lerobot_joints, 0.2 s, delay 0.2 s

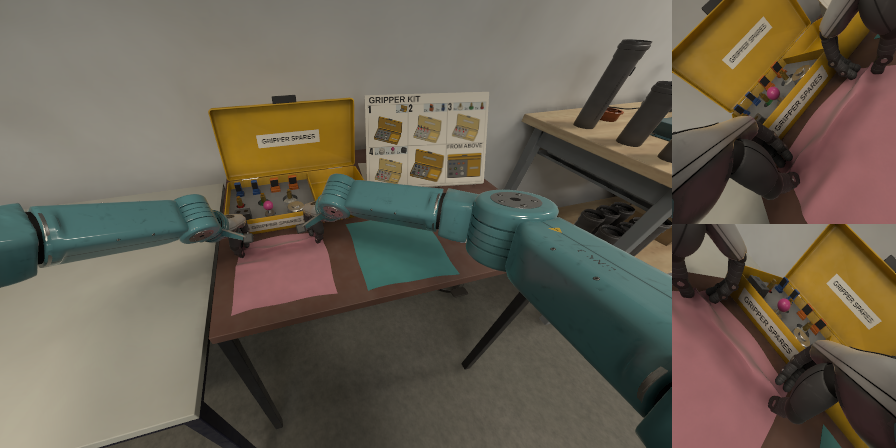R joints 85 19 -90 67 51 -52 48, 671 -92 14, 2 0 -100, 98 21 2, 18, tips 15 33 123, 21 65 125, 4 65 125. L joints 102 16 -122 68 67 -36 63, 668 99 15, 2 0 -100, -98 20 -2, 18, tips 15 -32 124, 21 -65 125, 4 -66 125. Torso joints 255. Base. Head -14 41. Camera 169 -21 497, 73 -19 -66, -25 -97 0
{"right_j1.pos": 85.2, "right_j2.pos": 19.5, "right_j3.pos": -89.7, "right_j4.pos": 66.8, "right_j5.pos": 51.2, "right_j6.pos": -51.7, "right_j7.pos": 48.1, "right_grip.pos": 18, "right_thumb_x.pos": 15.1, "right_thumb_y.pos": 32.5, "right_thumb_z.pos": 123.3, "right_index_x.pos": 21.1, "right_index_y.pos": 65.1, "right_index_z.pos": 125.0, "right_middle_x.pos": 4.1, "right_middle_y.pos": 65.3, "right_middle_z.pos": 125.0, "left_j1.pos": 102.5, "left_j2.pos": 16.2, "left_j3.pos": -122.4, "left_j4.pos": 68.5, "left_j5.pos": 66.9, "left_j6.pos": -35.7, "left_j7.pos": 62.6, "left_grip.pos": 19, "left_thumb_x.pos": 15.1, "left_thumb_y.pos": -32.5, "left_thumb_z.pos": 123.6, "left_index_x.pos": 20.8, "left_index_y.pos": -65.4, "left_index_z.pos": 125.1, "left_middle_x.pos": 4.3, "left_middle_y.pos": -65.9, "left_middle_z.pos": 125.2, "t1.pos": 254.9, "forward.pos": 0.0, "left.pos": 0.0, "turn_left.pos": 0.0, "pan.pos": -14.4, "tilt.pos": 41.3}

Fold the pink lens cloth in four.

{"right_j1.pos": 84.9, "right_j2.pos": 19.4, "right_j3.pos": -89.8, "right_j4.pos": 66.5, "right_j5.pos": 51.2, "right_j6.pos": -51.6, "right_j7.pos": 48.0, "right_grip.pos": 10, "right_thumb_x.pos": 16.0, "right_thumb_y.pos": 38.6, "right_thumb_z.pos": 122.4, "right_index_x.pos": 21.2, "right_index_y.pos": 60.4, "right_index_z.pos": 124.0, "right_middle_x.pos": 4.1, "right_middle_y.pos": 62.2, "right_middle_z.pos": 124.5, "left_j1.pos": 102.2, "left_j2.pos": 16.1, "left_j3.pos": -122.5, "left_j4.pos": 68.3, "left_j5.pos": 67.0, "left_j6.pos": -35.7, "left_j7.pos": 62.4, "left_grip.pos": 26, "left_thumb_x.pos": 15.0, "left_thumb_y.pos": -25.0, "left_thumb_z.pos": 125.2, "left_index_x.pos": 21.3, "left_index_y.pos": -65.5, "left_index_z.pos": 125.7, "left_middle_x.pos": 4.3, "left_middle_y.pos": -64.3, "left_middle_z.pos": 125.6, "t1.pos": 254.3, "forward.pos": 0.1, "left.pos": -0.1, "turn_left.pos": 0.0, "pan.pos": -14.5, "tilt.pos": 41.3}
